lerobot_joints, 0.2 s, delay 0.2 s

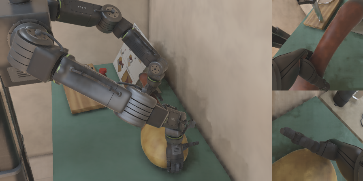R joints 61 27 -108 63 72 -57 141, 511 -184 45, 3 50 -87, -6 -87 -50, 60, tips 101 4 42, 18 77 106, 3 76 106, -11 77 102, -23 77 91. L joints 75 14 -122 58 103 -65 -151, 523 134 105, 38 -6 -92, 89 -24 38, 78, tips 13 6 104, 18 -84 105, 3 -85 105, -10 -85 102, -23 -85 88. Torso joints 919. Base. Camera 144 -983 909, 22 82 -53, 96 -27 -1
{"right_j1.pos": 61.1, "right_j2.pos": 26.7, "right_j3.pos": -107.9, "right_j4.pos": 62.6, "right_j5.pos": 72.4, "right_j6.pos": -57.2, "right_j7.pos": 141.2, "right_grip.pos": 75, "right_thumb_x.pos": 100.7, "right_thumb_y.pos": 3.8, "right_thumb_z.pos": 42.4, "right_index_x.pos": 18.0, "right_index_y.pos": 76.7, "right_index_z.pos": 105.5, "right_middle_x.pos": 3.3, "right_middle_y.pos": 76.5, "right_middle_z.pos": 105.6, "right_ring_x.pos": -10.6, "right_ring_y.pos": 76.8, "right_ring_z.pos": 102.0, "right_little_x.pos": -23.5, "right_little_y.pos": 77.4, "right_little_z.pos": 90.6, "left_j1.pos": 74.7, "left_j2.pos": 13.6, "left_j3.pos": -122.4, "left_j4.pos": 58.2, "left_j5.pos": 102.6, "left_j6.pos": -65.1, "left_j7.pos": -150.9, "left_grip.pos": 97, "left_thumb_x.pos": 12.7, "left_thumb_y.pos": 5.9, "left_thumb_z.pos": 104.3, "left_index_x.pos": 18.0, "left_index_y.pos": -84.4, "left_index_z.pos": 105.1, "left_middle_x.pos": 3.5, "left_middle_y.pos": -84.8, "left_middle_z.pos": 105.2, "left_ring_x.pos": -10.4, "left_ring_y.pos": -85.1, "left_ring_z.pos": 102.2, "left_little_x.pos": -23.3, "left_little_y.pos": -84.5, "left_little_z.pos": 87.6, "t1.pos": 918.8, "forward.pos": 0.0, "left.pos": 0.0, "turn_left.pos": 0.0}

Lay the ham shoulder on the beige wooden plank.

{"right_j1.pos": 61.0, "right_j2.pos": 26.1, "right_j3.pos": -107.8, "right_j4.pos": 62.4, "right_j5.pos": 72.2, "right_j6.pos": -57.4, "right_j7.pos": 141.6, "right_grip.pos": 75, "right_thumb_x.pos": 100.8, "right_thumb_y.pos": 3.8, "right_thumb_z.pos": 42.3, "right_index_x.pos": 18.1, "right_index_y.pos": 77.4, "right_index_z.pos": 105.7, "right_middle_x.pos": 3.3, "right_middle_y.pos": 76.3, "right_middle_z.pos": 105.6, "right_ring_x.pos": -10.6, "right_ring_y.pos": 77.0, "right_ring_z.pos": 102.1, "right_little_x.pos": -23.1, "right_little_y.pos": 78.4, "right_little_z.pos": 91.1, "left_j1.pos": 74.7, "left_j2.pos": 13.6, "left_j3.pos": -122.4, "left_j4.pos": 58.2, "left_j5.pos": 102.6, "left_j6.pos": -65.1, "left_j7.pos": -150.9, "left_grip.pos": 82, "left_thumb_x.pos": 12.7, "left_thumb_y.pos": -0.1, "left_thumb_z.pos": 104.2, "left_index_x.pos": 18.0, "left_index_y.pos": -78.4, "left_index_z.pos": 105.1, "left_middle_x.pos": 3.5, "left_middle_y.pos": -79.8, "left_middle_z.pos": 105.2, "left_ring_x.pos": -10.4, "left_ring_y.pos": -80.0, "left_ring_z.pos": 102.2, "left_little_x.pos": -23.4, "left_little_y.pos": -82.5, "left_little_z.pos": 88.6, "t1.pos": 918.8, "forward.pos": 0.0, "left.pos": 0.2, "turn_left.pos": 0.0}
